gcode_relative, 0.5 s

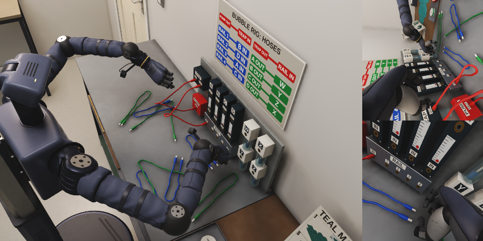R 591 -338 65, 3 15 -99, 98 -19 0, 12, tips 17 28 106, 17 66 108, 6 44 74, -10 40 66, -21 39 59. L 621 -12 278, 70 -20 -68, 28 96 0, 12, tips 15 -28 124, 15 -66 125, 6 -44 74, -10 -40 66, -22 -39 59. Base. Camera -78 -871 1157, 47 53 -71, 75 -66 0

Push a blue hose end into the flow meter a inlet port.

T1 G91 G1 X20.4 Y-5.7 Z-22.4 A0.1 B0.1 C1.9 S12.1
T2 G91 G1 X0.0 Y0.0 Z0.0 A0.0 B0.0 C0.0 S13.0
